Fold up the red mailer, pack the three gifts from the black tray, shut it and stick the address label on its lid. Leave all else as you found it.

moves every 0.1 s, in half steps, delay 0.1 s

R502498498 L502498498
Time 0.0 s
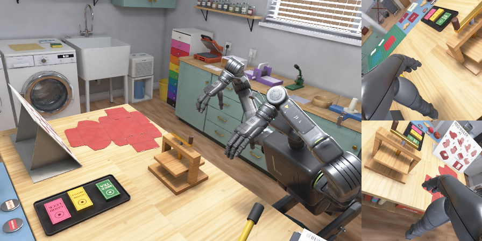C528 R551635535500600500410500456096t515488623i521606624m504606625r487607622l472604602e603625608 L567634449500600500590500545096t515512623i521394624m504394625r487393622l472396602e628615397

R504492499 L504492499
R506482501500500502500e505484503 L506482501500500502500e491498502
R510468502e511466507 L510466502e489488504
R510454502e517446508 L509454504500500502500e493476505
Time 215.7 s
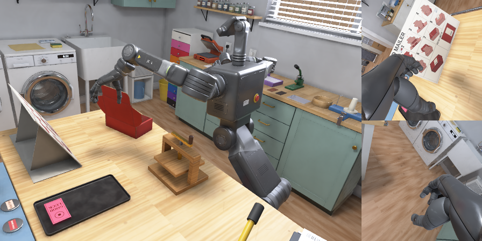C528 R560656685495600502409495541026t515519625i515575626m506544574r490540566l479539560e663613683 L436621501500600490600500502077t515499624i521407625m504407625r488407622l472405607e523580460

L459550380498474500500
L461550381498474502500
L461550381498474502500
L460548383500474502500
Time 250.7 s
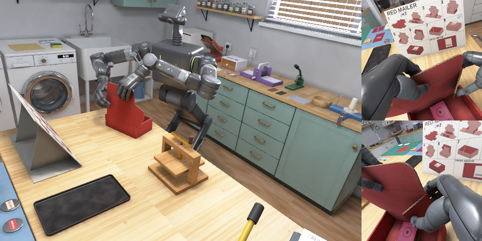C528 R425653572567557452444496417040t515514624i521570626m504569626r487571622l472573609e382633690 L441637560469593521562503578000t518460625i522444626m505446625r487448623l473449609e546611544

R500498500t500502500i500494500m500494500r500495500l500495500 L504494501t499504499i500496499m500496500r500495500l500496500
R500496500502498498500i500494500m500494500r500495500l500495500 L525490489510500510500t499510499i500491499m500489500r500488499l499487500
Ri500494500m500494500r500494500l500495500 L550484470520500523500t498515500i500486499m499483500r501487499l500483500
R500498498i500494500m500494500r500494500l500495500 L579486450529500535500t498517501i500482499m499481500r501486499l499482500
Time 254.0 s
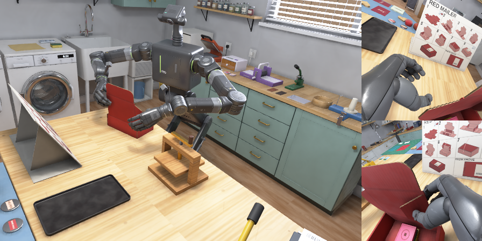C528 R424652572569556454445498416018t516525624i522559626m509559626r488557620l473557609e381631690 L461652529430550550555493583044t515482624i521424626m504424626r488423622l473421609e583632553

Rt499494501i500506500m496505500r500508501
Ri500500501l500504500
Rt500499500
R502486500502498500500t500502500
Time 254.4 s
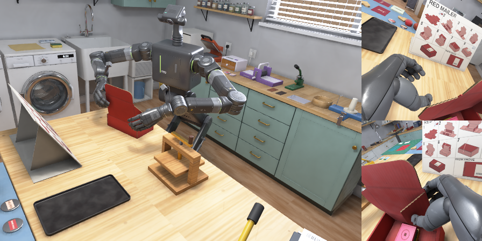C528 R424652572569556454445498416034t514517624i521568626m505566626r488567621l473569609e381631690 L461652529430550550555493583044t515482624i521424626m504424626r488423622l473421609e582632553

R504454499507494504500
R511424494516490512500t501503500
R523408487523488526500t501504500m499501500
R537418480530488539500
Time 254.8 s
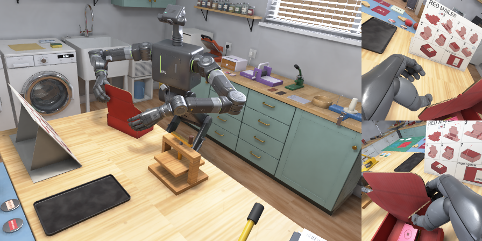C528 R425643571568562461449502414032t514519624i521567626m505566626r488567621l473569609e380626687 L461652529430550550555493583043t515482624i521424626m504424626r488423622l473421609e582632553

R549446472532492548500t501506500
R556474467530496550500t501506499i499498499m500499499
R557494464525498546500t501512497i499492498m500495498r500493500l500492500e532440384
R550500470518500537500t500502500i500501500m500500499r500501500l499500500
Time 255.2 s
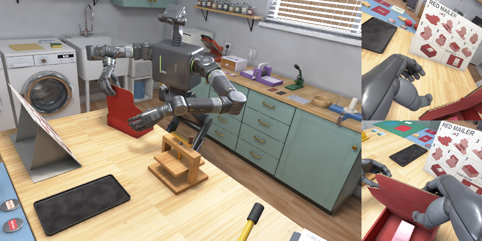C528 R434635566546586479452504412025t516526624i521566625m504566625r488567621l473569609e382614666 L462652529430550551555493583044t515482624i521424626m504424626r488423622l473421609e583632553

R530500484512500521500m500502501l500502500
Rm500503501 L499498504
Ri500501500
R497498503
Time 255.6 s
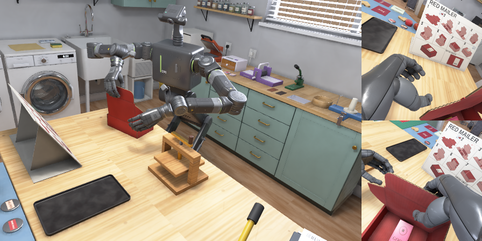C528 R439636563534593485452504412025t515527624i521567625m504567625r488568621l472569609e386607654 L462652529430550551555493583044t515482624i521424626m504424626r488423622l473421609e583631553

hold
hold
R497500495505500497500t500505500i500496500m500495500r500496500l500495500
R494500490509500496500
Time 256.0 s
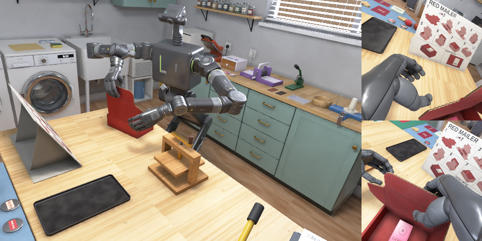C528 R438636563534593485452504412025t515527624i521567625m504567625r488568621l472569609e386607654 L461652529430550551555493583044t515482624i521424626m504424626r488423622l473421609e582631553

R493498492507500495500t500505500i500495500m500495500r500495500l500495500
Rt500504500i500495500m500495500r500495500l500495500
Rt500504500i500495500m500495500r500495500l500495500
Rt500504500i500495500m500495500r500495500l500494500
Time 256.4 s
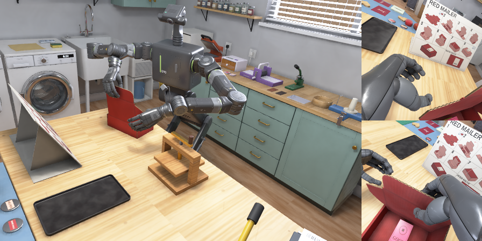C528 R438636561537592489452509413012t515533624i521560625m504560625r488561621l472562609e387607652 L461652529430550551555493583044t515482624i521424626m504424626r488423622l473421609e582631553

R502498502t500504500i500495500m500495500r500495500l500494500
Rt499504500i500494500m500495500r500495500l500494500
Rt499504500i500494500m500494500r500495500l500495500
Rt500504500i500495500r500495500
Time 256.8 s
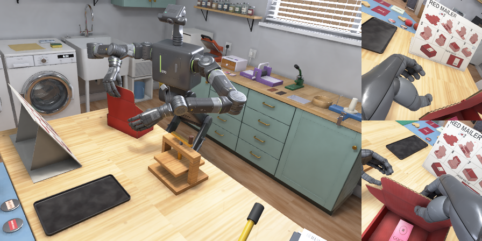C528 R438636561536592489452508413001t515538624i521555626m504554626r488555622l472555609e387607652 L462652529430550551555493583044t515482624i521424626m504424626r488423622l473421609e582631553

R499504504t501508497i499495498m500498499r500493500l501496500
R501510504t503525488i499487493m501494496
R504514511495500503500t505539477i498479488m501490493r501494497
R509516516490502506500t506542474i498477487m501489493r501493496
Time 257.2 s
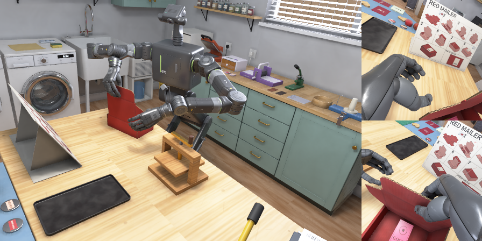C528 R438636561536592488452508413000t516540624i521553625m504552625r487550622l473550610e387607652 L462652529430550550555493583044t515482624i521424626m504424626r488423622l473421609e582631553

R512520521488502508500t505540475m501489494l500499500
R512522521490500506500r501494497
R509522516495500505500r502493497
Rt505539475r502494497
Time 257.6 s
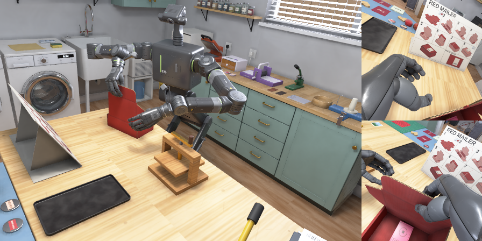C528 R440637564532593480452498412000t516541623i521553625m505552624r487550622l473549610e386609655 L462652529430550550555493583044t515482624i521424626m504424626r488423622l473421609e582631553

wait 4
Rr500495497 L498498500
hold
hold
hold
R501524504
R501526504
R501528504
R499530504t505539476l500498499
hold
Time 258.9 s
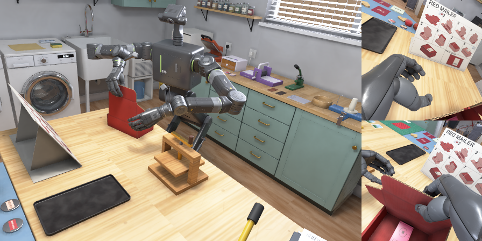C528 R440637564531593479452496412000t517541623i521553625m505552625r487550621l473549609e385609656 L462652529430550550555493583044t515482624i521424626m504424626r488423622l473421609e582632553

hold
L517492516488500510500
L536486533476502517500
R501530504 L543488538480502514500
L535494534494502509500e545484518
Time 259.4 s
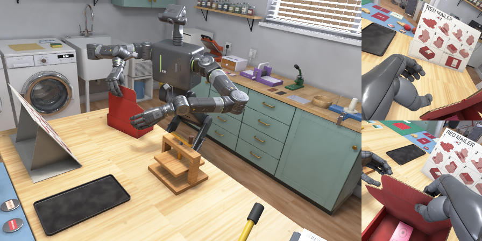C528 R440637564532592479452496412000t517541623i521553625m505552624r487550621l472549609e385609656 L465651532427550547555502583044t515482624i521424626m504424626r488423622l473421609e587631555

L525498534503500507500t500501501
L520498537505500507500
L513498544507502508500
L506498548508502510500t500504501
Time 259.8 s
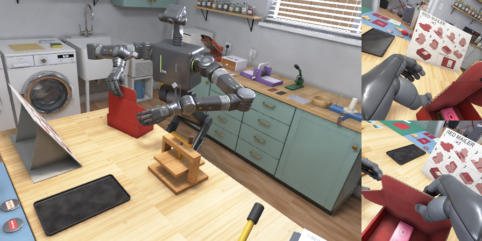C528 R440637565531592479452496412000t517541623i521553625m505552624r487550621l472549609e385609656 L471650539424547546555507583040t515479624i521424626m504424626r488423622l473421609e595629559

L493496550508502510500t500505501
L481496547506502510500t500506501
L471496541506502510500t501506500
L464496535508500510500t501506500
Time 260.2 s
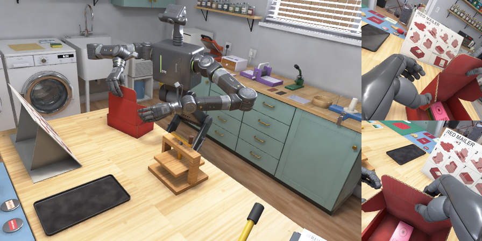C528 R440637565531592479452496412000t517541623i521553625m505552624r487550621l472549609e385609656 L470649548422540549555507583042t514480625i521424626m504424626r488423622l473421609e597630561

L459494530508500510500
L456494523507500508500t502503500
L452494514505500505500
L452496504t503500500
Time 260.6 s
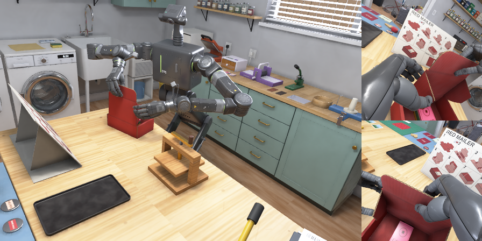C528 R440637564531592479452496412000t517541623i521553625m505552624r487550621l472549609e385609656 L463648554420532551555507583047t514486625i521424626m504424626r488423622l473421609e592638560

L467498499t503499500
Lt503497500
L496500499
Lt502496500
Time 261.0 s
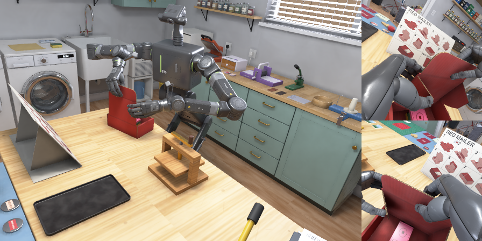C528 R440637564531592478452496412000t517541623i521553625m505552624r487550621l472549609e385609656 L457648555420531551555507583048t515487625i521424626m504424626r488423622l473421609e586643559

Lt502495500
Lt502495500
Lt501495499
hold
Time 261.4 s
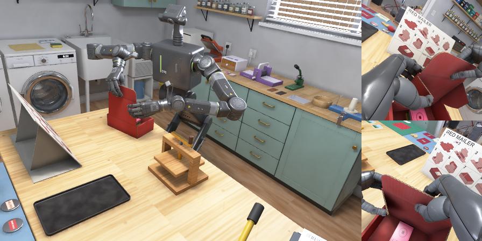C528 R440637564531592478452496412000t517542623i521553625m505552624r487550621l472549609e385609656 L457648555420531551555507583046t516485625i521424626m504424626r488423622l473421609e586643559

Lt501496499
Rt504534480i498479490m500490495r501496498 Lt500498500i500503500m500503500r500502500
R502522502t501515494i499491497m500496498r501498499l500499500 Lt499500500i500506499m500506499r500505500l500504500
R502512502t500499500i500501500m501500500r500501500l500501500 L497500497i500506500m500506500r500505500
R502506502t500499500m500501500 L497498495i500505500m500505500r500505500l500504500
